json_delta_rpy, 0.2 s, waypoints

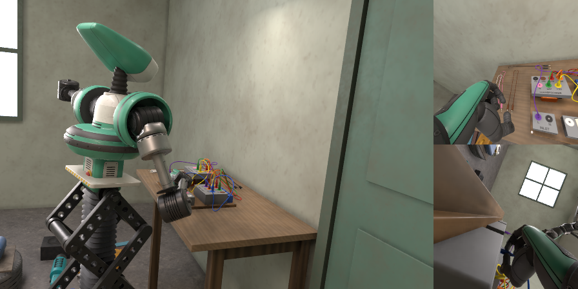R 403 69 73, 86 39 -34, -41 91 3, 0, tips 15 36 105, 19 56 108, 7 45 63, -10 43 56, -22 42 51. L 429 355 273, 7 -29 -95, -97 -25 0, 10, tips 17 -29 106, 18 -65 108, 7 -43 74, -10 -40 66, -21 -39 60. Base. Camera -547 -1259 545, 64 75 -16, 77 -64 9

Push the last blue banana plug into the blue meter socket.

{"right": {"position": {"x": 0.5, "y": 0.1, "z": -0.6}, "rotation": {"roll": -0.1, "pitch": 0.0, "yaw": 0.0}, "grip": 0.02, "thumb": {"thumb_x": -0.3, "thumb_y": -2.4, "thumb_z": 0.1}, "index": {"index_x": 0.0, "index_y": 1.1, "index_z": 0.0}, "middle": {"middle_x": 0.0, "middle_y": 0.8, "middle_z": -0.3}, "ring": {"ring_x": -0.1, "ring_y": 0.0, "ring_z": -0.2}, "little": {"little_x": 0.2, "little_y": 0.2, "little_z": -0.3}}, "left": {"position": {"x": 0.2, "y": 0.2, "z": -0.3}, "rotation": {"roll": 0.0, "pitch": 0.1, "yaw": 0.0}, "thumb": {"thumb_x": -0.5, "thumb_y": 0.7, "thumb_z": 0.3}, "index": {"index_x": -0.3, "index_y": -0.4, "index_z": 0.0}, "middle": {"middle_x": 0.0, "middle_y": 0.0, "middle_z": -0.5}, "ring": {"ring_x": 0.0, "ring_y": 0.1, "ring_z": 0.0}, "little": {"little_x": 0.1, "little_y": 0.0, "little_z": -0.5}}, "base": {"forward": 0.0, "left": -0.1, "turn_left": 0.0}}
